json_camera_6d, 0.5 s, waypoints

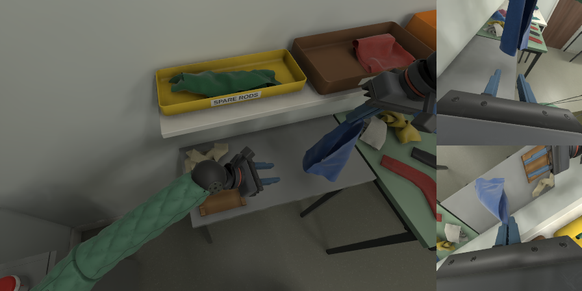R 314 -65 474, -25 33 91, -97 -13 -22, 2. L 160 82 607, 88 1 48, 25 83 -49, 35. Base. Camera 748, -3 -52 -85
{"right": {"position": [0.314, -0.065, 0.474], "rotation": [-0.049, 0.934, -0.354, -0.966, -0.135, -0.222], "gripper": 0.002}, "left": {"position": [0.160, 0.082, 0.607], "rotation": [0.402, -0.554, -0.729, 0.255, 0.832, -0.493], "gripper": 0.035}, "base": [0.000, 0.000, 0.000]}

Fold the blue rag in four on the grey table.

{"right": {"position": [0.314, -0.065, 0.474], "rotation": [-0.049, 0.933, -0.355, -0.966, -0.135, -0.223], "gripper": 0.000}, "left": {"position": [0.192, 0.068, 0.603], "rotation": [0.346, -0.513, -0.785, 0.092, 0.851, -0.516], "gripper": 0.029}, "base": [0.000, 0.000, 0.000]}
